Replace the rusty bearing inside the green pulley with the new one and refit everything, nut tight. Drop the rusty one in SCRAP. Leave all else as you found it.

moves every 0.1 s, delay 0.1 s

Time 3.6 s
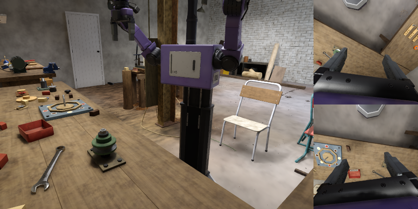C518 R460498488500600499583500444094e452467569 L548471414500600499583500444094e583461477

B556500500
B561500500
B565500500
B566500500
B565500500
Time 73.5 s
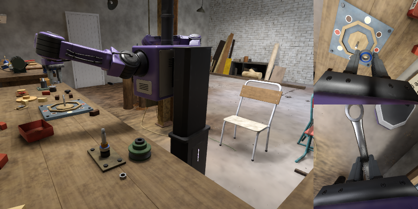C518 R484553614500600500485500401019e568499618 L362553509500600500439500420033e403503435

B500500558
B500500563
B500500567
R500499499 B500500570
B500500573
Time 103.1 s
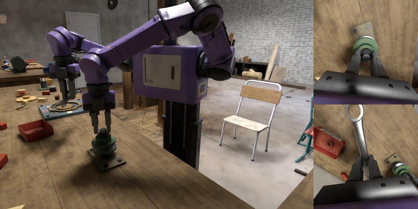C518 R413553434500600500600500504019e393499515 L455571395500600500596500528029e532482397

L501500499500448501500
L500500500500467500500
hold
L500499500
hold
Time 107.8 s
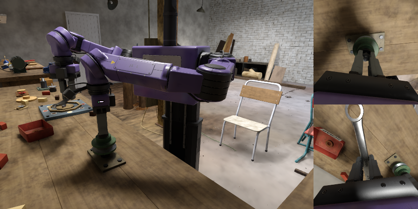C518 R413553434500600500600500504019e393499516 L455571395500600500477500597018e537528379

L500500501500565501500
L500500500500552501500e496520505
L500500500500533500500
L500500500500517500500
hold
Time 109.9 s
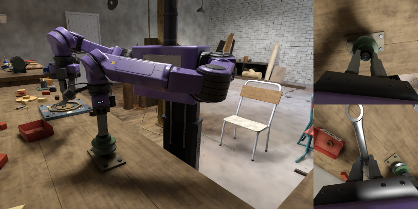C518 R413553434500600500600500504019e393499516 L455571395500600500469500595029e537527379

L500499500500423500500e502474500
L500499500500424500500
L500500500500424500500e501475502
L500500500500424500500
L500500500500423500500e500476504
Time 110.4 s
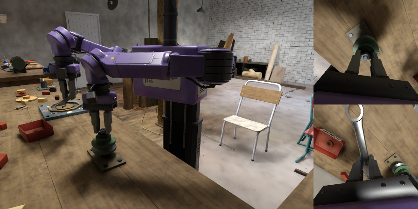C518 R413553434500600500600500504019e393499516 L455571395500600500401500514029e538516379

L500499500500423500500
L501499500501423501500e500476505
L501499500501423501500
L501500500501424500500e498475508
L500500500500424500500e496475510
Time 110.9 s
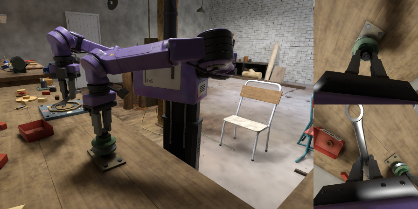C518 R413553434500600500600500504019e393499515 L455571395499600500444499417029e538505381

L500499500500424500500
L500499500500423500500e496474513
L500499500501423500500
L500500500501423500500e494475516
L501500500500423500500
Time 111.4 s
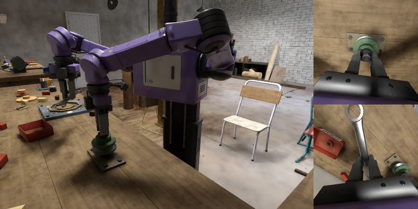C518 R413553434500600500600500504019e393499515 L455571395500600500559500419029e536494387

L501500500500424500500e493474520
L500499500500424500500
L500499500500424501500e491477522
L500499500500423500500
L501499500500429500500e491481523
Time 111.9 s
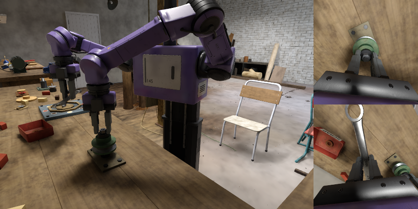C518 R413553434500600500600500504019e393499515 L455571395500600500599500517029e532483396

L500499499500440500500
L500499499500457501500
L500500500500476501500
hold
L501500500
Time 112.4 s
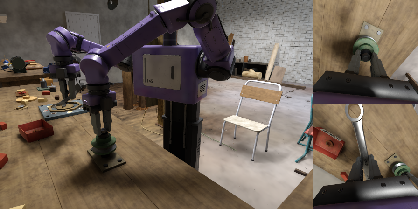C518 R413553434500600500600500504019e393499515 L455571395499600500566501575029e529477404

hold
hold
L500500500500500500471
hold
L500500500
hold
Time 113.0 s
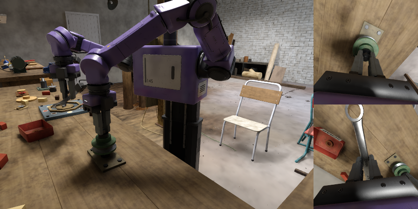C518 R414553434500600500600500504019e393499516 L455571395499600500564501577018e529477404

L500500500500502500500
L500500500500513500500
L500500500500527500500
L500500500500545500500e508513481
L500500500500559500500
L500500500500567500500e511522474
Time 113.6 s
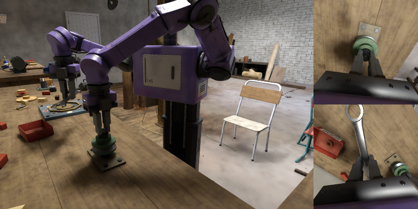C518 R413553434500600500600500504019e393499516 L455571395499600500582501558018e530478401

L500500500500570500500
L500500500500571500500e509525476
L500500500500572500500
L500500500500572500500e508526480
L499500500499572500500
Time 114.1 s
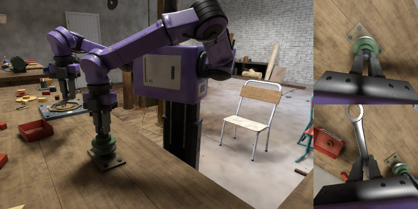C518 R414553434500600500600500504019e393499516 L455571395500600500596500472018e534487391

L499500500499572500500e506527483
L499500500500571500500
L499500500500571500500e505527486
L499500500500572500500
L499500500500572501500e504527489
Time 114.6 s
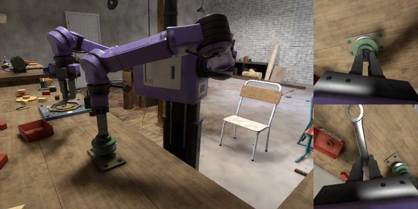C518 R414553434500600500600500504019e393499515 L455571395500600500524500403018e537498384

L499500501500572501500
L499500501500572500500e502527492
L499500501500572500500
L499500501500572500500e502528494
L499500501500572501500
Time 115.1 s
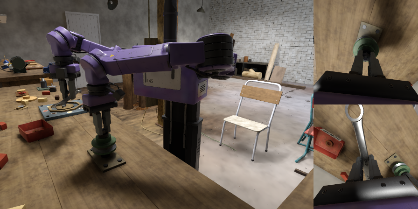C518 R414553434500600500600500504019e393499516 L455571395500600500421500438018e538509381

L499500501500572501500e501527496
L499500501500572500500
L500500501500572500500e500526498
L500500501500572501500
L500500501500572501500e498524500
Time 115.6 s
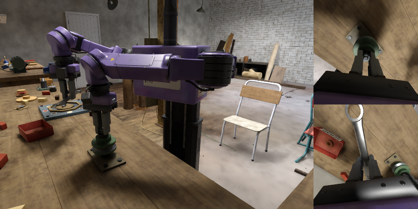C518 R414553434500600500600500504019e393499516 L455571395500600500407500537018e538519379

L500500501500572500500e499523501
L500500501500572500500e498525502
L500500501500570500500
L500500501500561501500e497521503
L500500501500549501500
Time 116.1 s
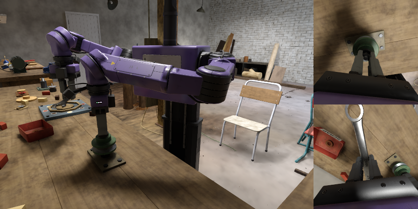C518 R413553434500600500600500504019e393499516 L455571395500600500485500599018e537529380

L500500500500531500500
L500500500500516500500
hold
hold
hold
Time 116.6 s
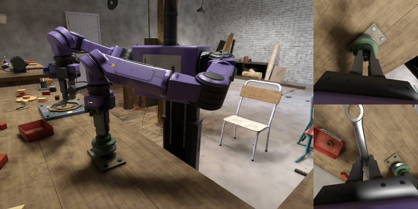C518 R414553434500600500600500504019e393499515 L455572395500600500530500596018e536533380

hold
L500500500500501501522
hold
hold
hold
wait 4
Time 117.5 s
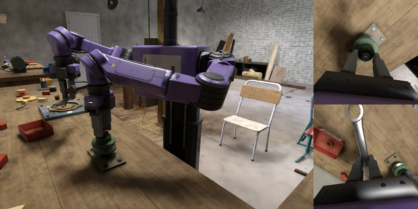C518 R413553434500600500600500504019e393499516 L455572395500600500530500595040e536533380

R502500496500497500500 L501492500500499500500
R506501489500490500500 L502478500500498500500e498487499
R511504479500480500500 L509466496500488500500e507476495
R517507469500469500500 L523460490500471500500e520466490
R521511461500459500500 L539461482500455500500e537458487
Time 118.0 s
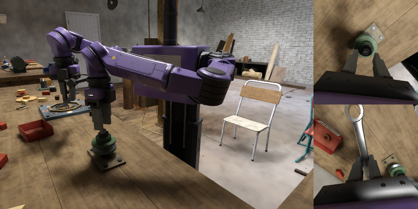C518 R415554430500600500598500518019e393498512 L456564394499600500523500597040e537530380

R525515456499451500500 L551465476500445500500e552458487
R524521457499449500500 L558471473501440500500e562463490
R521528463499452500500 L561476472501437500500e565467495
R514532474499463500500 L563480472501436500500e566470501
R508533486499478500500 L564483472501436499500e566475506
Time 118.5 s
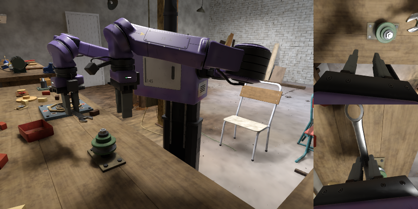C518 R424563413500600501566500575019e395502493 L478551384499600499446500584040e558514375

R503526495499490500500 L563485473501438499500e564481510
R501515500 L562487473501439499500e561485514
L555489476501447499500e553490515
L546492480501460500500e540497513
L532495486501474499500e528498510
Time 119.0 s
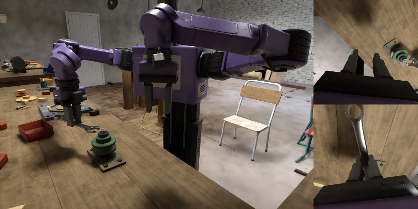C518 R426571411500600500555500584019e395508489 L503545373499600500401499514040e584506379

L518498492e514500505
hold
hold
hold
hold
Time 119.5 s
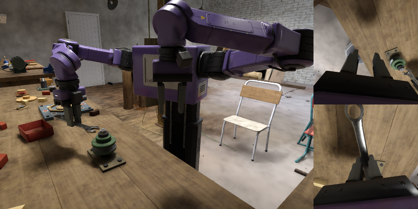C518 R425571411500600500555500584019e395508489 L509544370499600500400500498040e591506381

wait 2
R504500498
R508500497500499500500
R512500496
R512499496
R513499497
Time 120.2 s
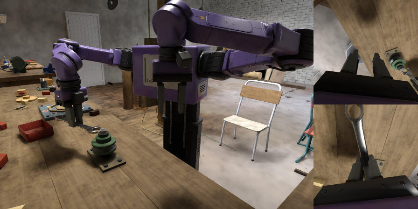C518 R427571410500600500554500584019e396508487 L509544370500600500400500498040e591506381

R512499497
hold
hold
R502499500
hold
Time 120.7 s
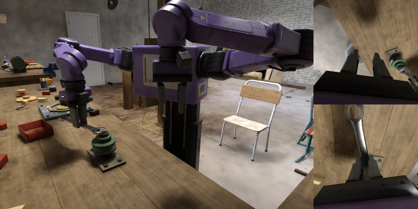C518 R431571409500600500555500584019e397507485 L509545370500600500400500498040e591506381

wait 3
R501498501
hold
hold
R501499501
hold
hold
R503499500
R506499499
R507499498
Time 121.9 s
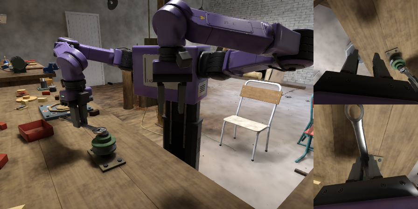C518 R432571409500600500555500584019e397507485 L509545370500600500400500498040e591506381

R506499499
R505499502500503500500
R505499505500507500500e499500502
R507500509500511499500
R509500511500514499500
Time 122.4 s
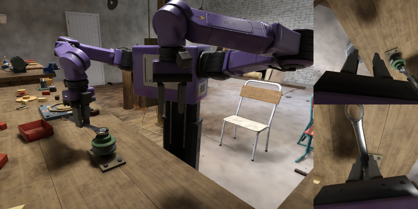C518 R434571409500600500557500582019e398506484 L509545370500600500400500498040e591506381

R510500512500516499500
R511499512500517500500
R512499512500518500500
R513499512500519499500
R514500512500519499500e501494503
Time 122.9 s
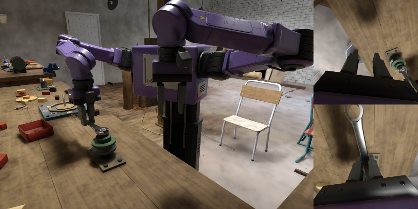C518 R437571413499600500573501568019e397503485 L509545370500600500400500498040e591506381

R515500511500519499500e501495502
R514500509500516499500
R512500508500513499500
R509500505501509499500
R507500504
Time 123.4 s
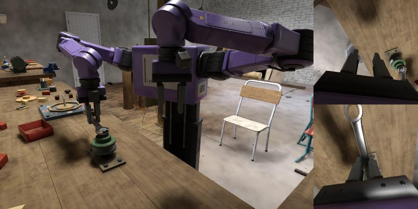C518 R442571416499600499587501550019e398501486 L509545370500600500400500498040e591506381

hold
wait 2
R507500504501505498500
R508500504501506498500
hold
hold
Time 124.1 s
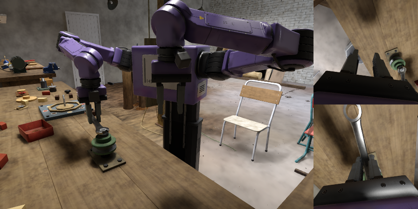C518 R442571416499600499588501548019e398500486 L508545369500600500400500498040e591506381

hold
R505500503501501499500
R502500502501498499500
R500499500501495499500
R498499499501493499500
R496500500
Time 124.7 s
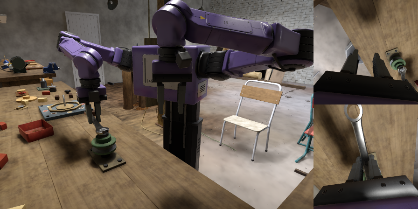C518 R442571416499600500586501551019e398500486 L509545370500600500400500498040e591506381

R494500502
R493500506
R491499509
R490499510500499500500
R489497510
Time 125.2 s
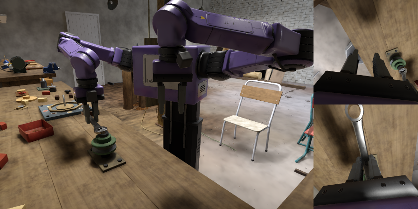C518 R439571418500600500584500554019e397501488 L509545370500600500400500498040e591506381

R492485507e496499512
R496471504
R496458496500502500500
R493454488500504500500
R485462471500507500500e511485487
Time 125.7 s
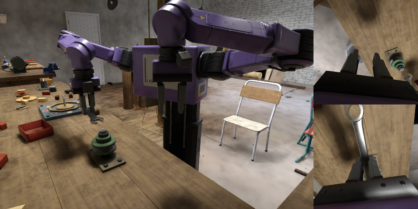C518 R436564420500600500584500554019e396499493 L509544370500600500400500498040e591506381

R477476456500510500500e513494474
R470494445500512500500e514503464
R468509441499513500500e515510460
R469524444499513500500e515518459
R472535448499513501500
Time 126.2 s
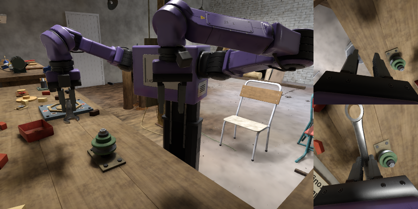C518 R425556400501600501592499540019e402496482 L509544370500600500400500498040e591506381

R475545455499513501500
R479553463499513501500
R484561473499513501500e510535475
R490564482499512501500
R495561491
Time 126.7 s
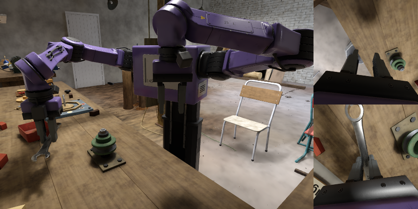C518 R416576383500600501597499523019e408507467 L509545370500600500400500498040e591506381

R498553497
R499541500499502500500
R500528500
R500515500
R501507501
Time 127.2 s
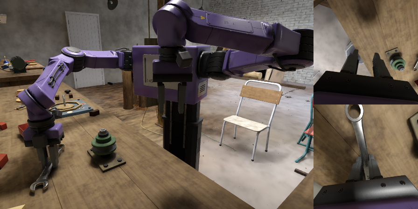C518 R415594382500600500599500517019e410517463 L509544370500600500400500498040e591506381

hold
hold
hold
hold
R500500500500500500527
hold
